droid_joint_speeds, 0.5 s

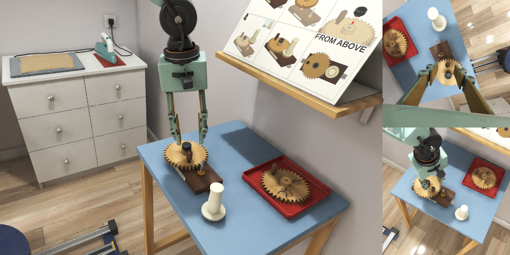R joints 27 49 97 1 26 93, 803 -387 150, 13 -6 -99, -85 50 -14, 55. Torso joints 224. Camera 448 -948 594, 46 71 -53, 86 -50 6

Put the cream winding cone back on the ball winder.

[0.14, -0.05, 0.25, -0.07, -0.54, -1.20, 0.66, 0.000]
